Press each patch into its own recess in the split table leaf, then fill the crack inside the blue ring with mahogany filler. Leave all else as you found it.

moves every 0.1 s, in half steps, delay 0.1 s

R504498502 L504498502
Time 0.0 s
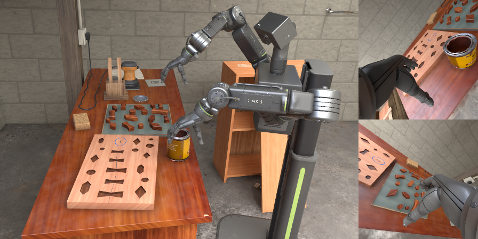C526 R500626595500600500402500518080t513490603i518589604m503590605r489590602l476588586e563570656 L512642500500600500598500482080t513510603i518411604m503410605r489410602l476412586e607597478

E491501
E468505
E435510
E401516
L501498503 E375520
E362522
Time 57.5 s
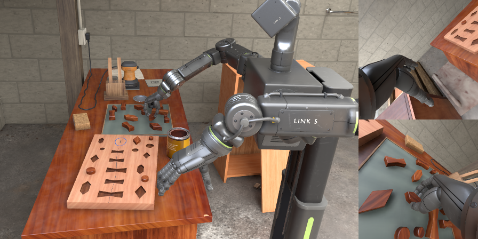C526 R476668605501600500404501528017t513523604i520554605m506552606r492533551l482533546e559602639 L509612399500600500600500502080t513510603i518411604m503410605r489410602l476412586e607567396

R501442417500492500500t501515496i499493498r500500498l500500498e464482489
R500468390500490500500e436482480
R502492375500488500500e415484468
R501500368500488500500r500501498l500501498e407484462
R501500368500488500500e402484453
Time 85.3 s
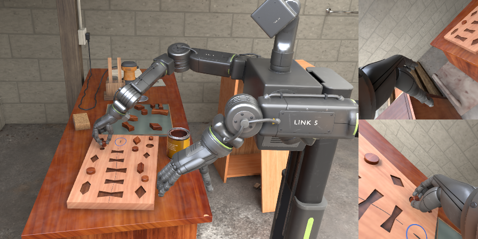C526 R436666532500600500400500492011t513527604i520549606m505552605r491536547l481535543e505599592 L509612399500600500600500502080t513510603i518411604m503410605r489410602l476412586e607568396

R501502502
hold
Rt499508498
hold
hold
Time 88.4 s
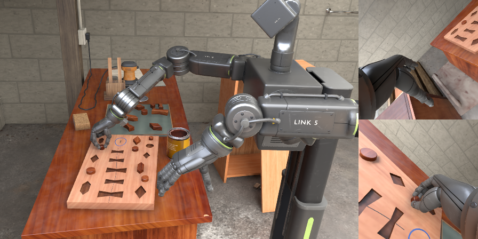C526 R434670533500600500400500492011t512527604i520548605m505552605r491536547l481535543e504602590 L509612399500600500600500502080t513510603i518411604m503410605r489410602l476412586e607568396

R503506501
R503508501
R501506502
R501500502
Rt501507499i500497499m500497499
R503496501t500502500i500499500m500499500
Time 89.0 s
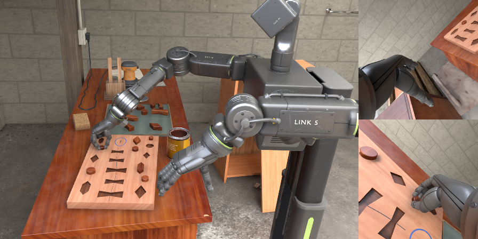C526 R434671533500600500400500492011t512526604i519548605m505551605r491536547l481535543e504602590 L509612399500600500600500502080t513510603i518411604m503410605r489410602l476412586e607568396

Rt500499500i500501500m500501500
Ri500502500m500501500
Rt500498500i500502500m500502500
R501498504t500498500i500503500m500503500
Rt500496500i500504500m500504500
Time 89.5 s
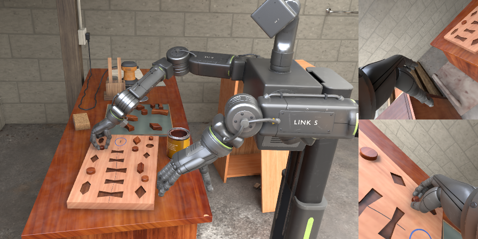C526 R434670532500600500400500492015t512524604i520550605m505553605r491536547l481535543e504602590 L509612399500600500600500502080t513510603i518411604m503410605r489410602l476412586e607568396

Rt500497500i500506500r500500501l500500501
Ri500505500r500500503l501498503
Rt501500500r501497504l500499503
R503494501t501500500r500498505l501498504
R503472503r500500503l500499503
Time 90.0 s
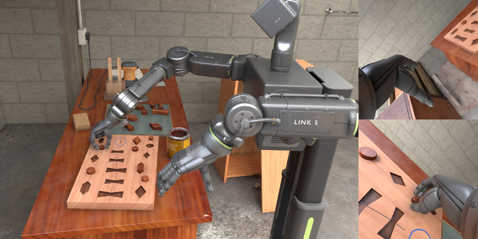C526 R434670533500600500400500492023t512521605i520557605m505557605r491535550l482534546e504602590 L509612399500600500600500502080t513510603i518411604m503410605r489410602l476412586e607568396

R506448511500498500500t500498500i500502500m500503500r500500503l501499503
R517446545500492500500t500492500i500508500m500508500e521466548
R530458583500486500500t500491500i500510500m500509500r500500502e538470580
R541480613500482500500i500507500l500500501e553478600
R545494626500480500500t500496500r500500501
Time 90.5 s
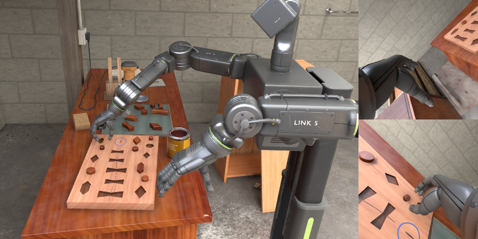C526 R437662541499600500401499487038t512514605i520565605m505565605r492534555l482533549e510597602 L509612398500600500600500502080t513510603i518411604m503410605r489410602l476412586e607568396

R547502630499478498500
R547506630499478498500
R547506630499478498500
R547508630502480499500
R547506630502480499500e585506568
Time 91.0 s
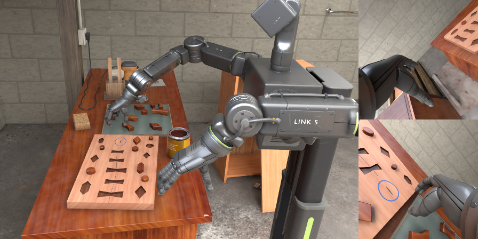C526 R446662566500600500404499473042t512512605i520567605m505567605r492534555l482533550e523597620 L509612399500600500600500502080t513510603i518411604m503410605r489410602l476412586e607568396

R547506630500480500500e584506560
R547506630499478498500e581508551
R546506628500478500500e578514543
R546506628502478499500e574516536
R545506626502480499500e565514529
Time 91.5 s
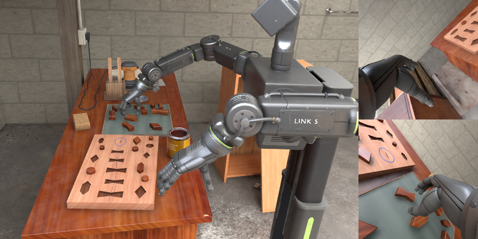C526 R455664594500600500409500458042t512511605i520567605m505567605r492534555l482533550e542599633 L509612399500600500600500502080t513510603i518411604m503410605r489410602l476412586e607567396

R543504620500480500500
R540504611500482500500
R533504590500484500500
R525502566502488499500
R515500537
